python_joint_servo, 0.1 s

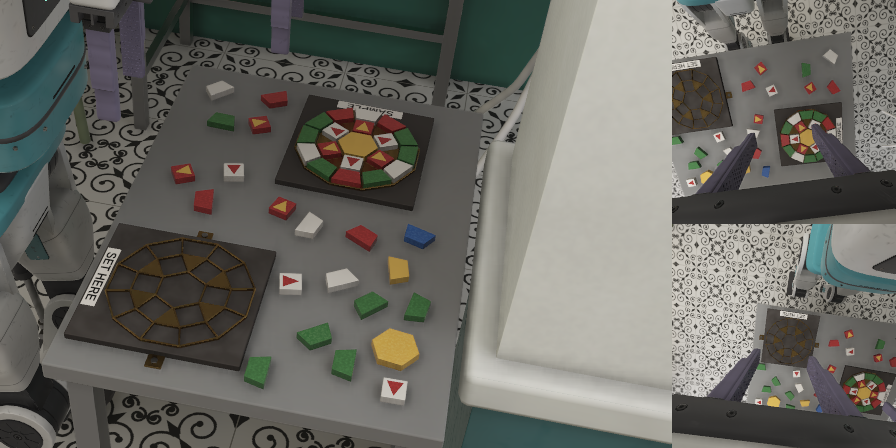R joints -16 134 55 115 -39 94 -125, 305 -215 1211, 0 0 -100, 0 100 0, 75. L joints 118 31 -97 99 115 -94 67, 429 116 1115, 0 0 -100, 0 100 0, 88. Torso joints 393. Base. Camera 655 -1116 1896, -8 73 -68, 98 18 8
right.servo_j([-0.286, 2.337, 0.955, 2.015, -0.683, 1.646, -2.174])
right.gripper.move(0.075)
left.servo_j([2.065, 0.539, -1.700, 1.720, 2.005, -1.638, 1.170])
left.gripper.move(0.088)
torso.move(0.393)
base.move(0.000, 0.000, 0.000)

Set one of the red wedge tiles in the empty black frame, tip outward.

right.servo_j([-0.286, 2.337, 0.955, 2.014, -0.683, 1.647, -2.175])
right.gripper.move(0.037)
left.servo_j([1.987, 0.609, -1.767, 1.828, 1.908, -1.534, 1.181])
left.gripper.move(0.048)
